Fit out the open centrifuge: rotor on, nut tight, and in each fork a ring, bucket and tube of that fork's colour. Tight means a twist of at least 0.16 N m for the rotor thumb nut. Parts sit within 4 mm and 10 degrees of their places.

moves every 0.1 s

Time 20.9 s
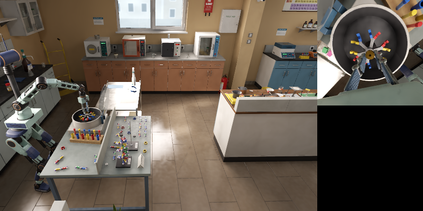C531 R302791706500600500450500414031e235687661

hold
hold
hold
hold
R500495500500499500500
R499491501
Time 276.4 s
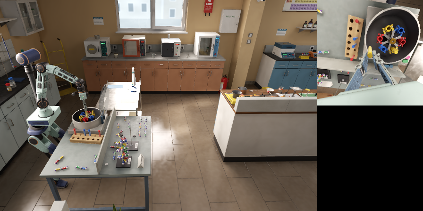C531 R312763680501600500458501591018e233659685

R450493537
R451497536
R456504532500501501500
R465511525
R478518516
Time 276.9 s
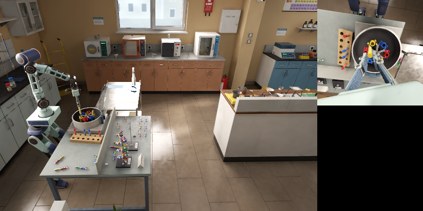C531 R289764696501600499458501591018e214655674

R489521508501500501500
R496514503
R499504501
hold
hold
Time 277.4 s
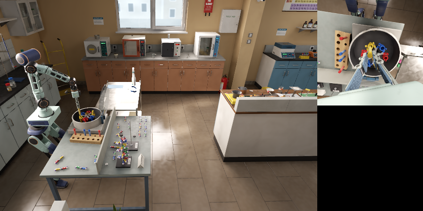C531 R288769697500600500458500591018e214655675

R500504501
R499509502
R499513502
R500516501
R501523500
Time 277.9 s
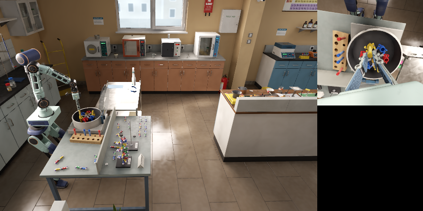C531 R288776698500600500458500591018e217656677

R501530499
R501533499
R500533499
R500523500
R500514500
